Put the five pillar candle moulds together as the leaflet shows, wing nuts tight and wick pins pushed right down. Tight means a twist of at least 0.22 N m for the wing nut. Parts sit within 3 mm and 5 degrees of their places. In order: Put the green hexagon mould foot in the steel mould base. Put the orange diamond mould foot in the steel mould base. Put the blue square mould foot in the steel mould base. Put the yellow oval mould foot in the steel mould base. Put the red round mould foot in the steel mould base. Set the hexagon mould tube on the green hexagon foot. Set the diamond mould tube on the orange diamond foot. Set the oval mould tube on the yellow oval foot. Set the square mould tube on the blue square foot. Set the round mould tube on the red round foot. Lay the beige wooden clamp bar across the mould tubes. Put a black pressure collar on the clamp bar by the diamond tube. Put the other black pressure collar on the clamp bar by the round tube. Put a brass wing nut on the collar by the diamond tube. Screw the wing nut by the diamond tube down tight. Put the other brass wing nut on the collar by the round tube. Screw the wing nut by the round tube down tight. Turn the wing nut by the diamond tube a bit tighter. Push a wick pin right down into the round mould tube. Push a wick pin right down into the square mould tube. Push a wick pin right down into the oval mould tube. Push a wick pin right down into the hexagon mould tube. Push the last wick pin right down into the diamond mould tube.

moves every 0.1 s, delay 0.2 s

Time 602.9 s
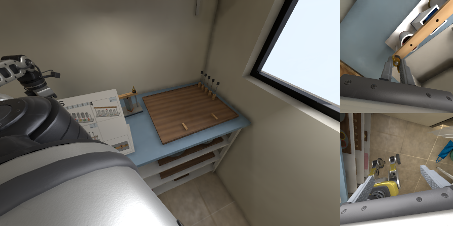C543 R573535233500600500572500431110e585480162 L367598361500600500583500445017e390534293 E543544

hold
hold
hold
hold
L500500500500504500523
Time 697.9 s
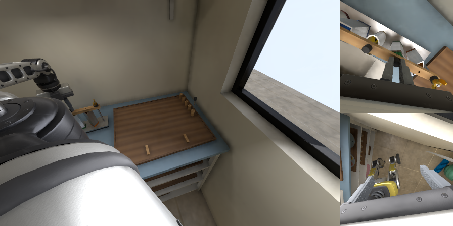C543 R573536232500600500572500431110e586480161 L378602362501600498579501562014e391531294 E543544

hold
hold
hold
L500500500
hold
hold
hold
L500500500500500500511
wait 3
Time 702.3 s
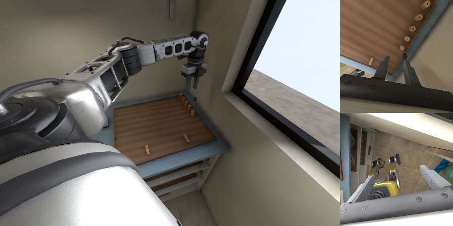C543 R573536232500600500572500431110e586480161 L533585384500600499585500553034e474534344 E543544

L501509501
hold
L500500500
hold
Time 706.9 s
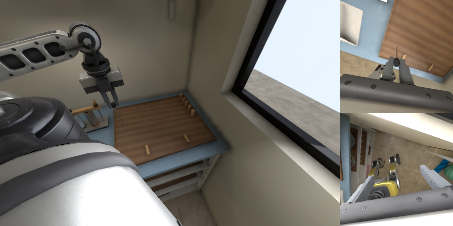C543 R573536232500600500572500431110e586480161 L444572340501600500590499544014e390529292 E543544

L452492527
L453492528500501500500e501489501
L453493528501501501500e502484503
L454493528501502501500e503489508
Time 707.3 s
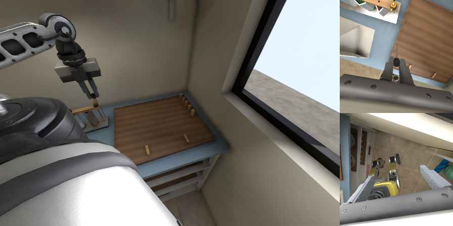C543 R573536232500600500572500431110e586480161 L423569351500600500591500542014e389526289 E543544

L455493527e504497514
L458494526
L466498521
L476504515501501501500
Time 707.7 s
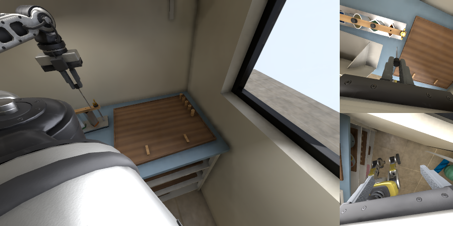C543 R573536232500600500572500431110e586480161 L403565363500600500592500540014e391523294 E543544

L488510509
L496514504
L500510501
hold
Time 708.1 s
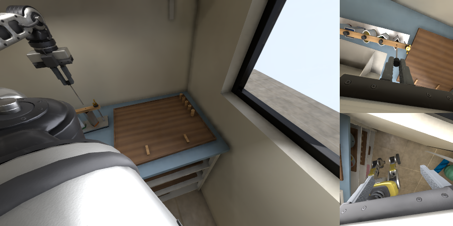C543 R573536232500600500572500431110e586480161 L394568368500600500592500539014e392523297 E543544

hold
hold
L501503501498500501500
L502507502497500501500
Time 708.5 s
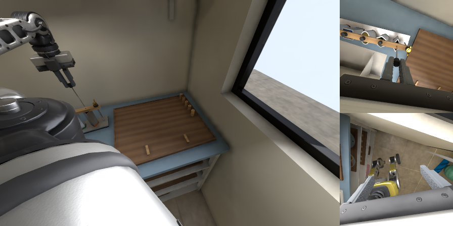C543 R573536232500600500572500431110e586480161 L394570368500600501592500539014e392523296 E543544

L502508501498500501500
L501507500
L500505500
L500505500
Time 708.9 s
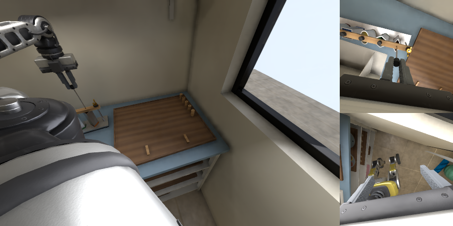C543 R573536232500600500572500431110e586480161 L395573369498600498592502539014e392523298 E543544

hold
L500501500
hold
hold
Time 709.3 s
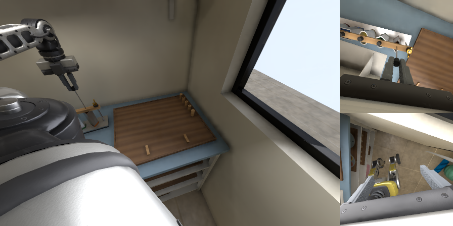C543 R573536232500600500572500431110e586480161 L395574369498600498592502539014e392523298 E543544

L500511500
L500523500e499506499
L499531500e500506502
L500535501e500506501
L500535500
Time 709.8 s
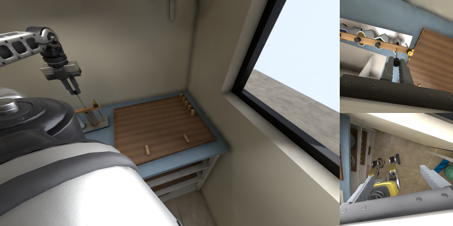C543 R573536232500600500572500431110e586480161 L395582369498600498592502539014e392525298 E543544

L500533500
L500527500
L500520500
L500516500
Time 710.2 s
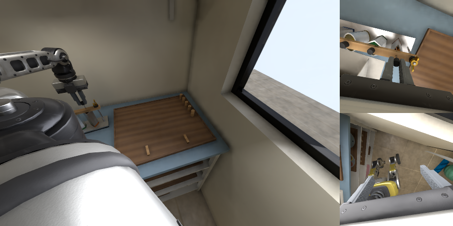C543 R573537232500600500572500431110e586480161 L394597369498600498592503539014e393527299 E543544

L500513500
L500507500
hold
hold
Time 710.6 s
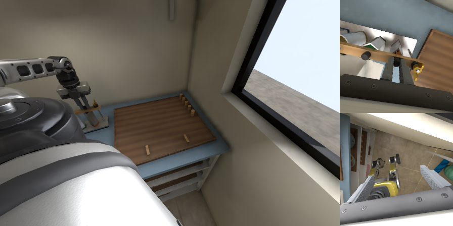C543 R573537232500600500572500431110e586480162 L394602369498600498592502539014e393528301 E543544

L500501501500500500500
hold
hold
hold
L500500500
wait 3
L500500501500500500511
hold
L500500500
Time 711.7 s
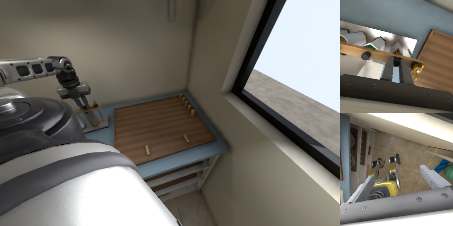C543 R573537232500600500572500431110e586480161 L394602369498600498592502539024e393528300 E543544

L500495499
L500487500499500500500
L503476499
L508466497500500500534
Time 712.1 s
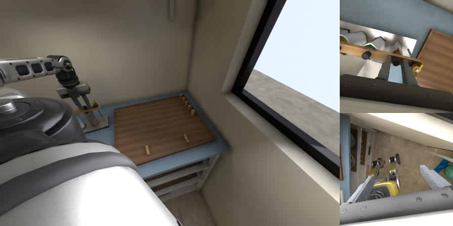C543 R573537232500600500572500431110e586480161 L394599369498600498592502539025e393527300 E543544

L516463494
L526467491e497497491
L530473490e498498494
L529478491e499499497
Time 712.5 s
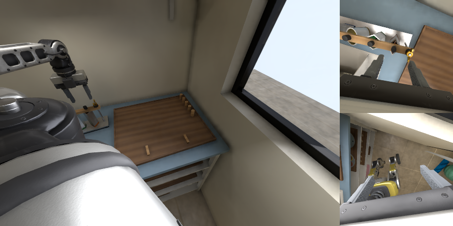C543 R573537232500600500572500431110e586480161 L401585366498600498592502539059e392525296 E543544

L523484492
L515490495
L508495497
L504498499
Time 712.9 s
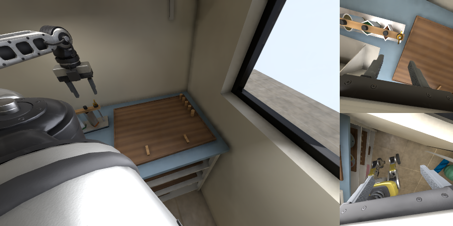C543 R573537232500600500572500431110e586480161 L411577363498600498592503539059e391524295 E543544

hold
hold
hold
hold
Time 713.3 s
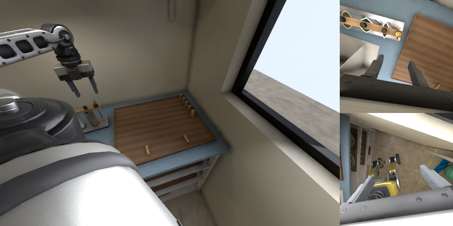C543 R573537232500600500572500431110e586480161 L412576362498600498592502539059e391524295 E543544

hold
hold
hold
hold
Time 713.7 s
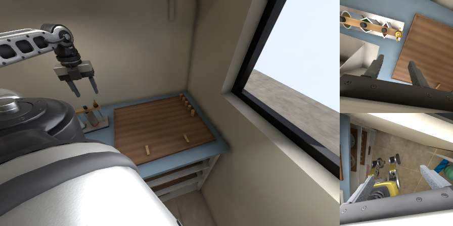C543 R573537232500600500572500431110e586480161 L412576362498600498592502539059e391524295 E543544

hold
hold
hold
hold
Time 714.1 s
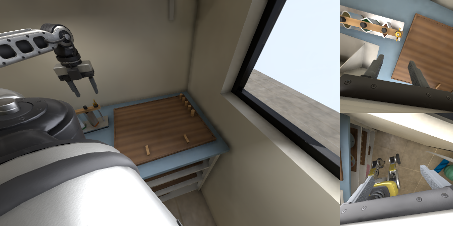C543 R573537232500600500572500431110e586480161 L412576362498600498592502539059e391524295 E543544

done
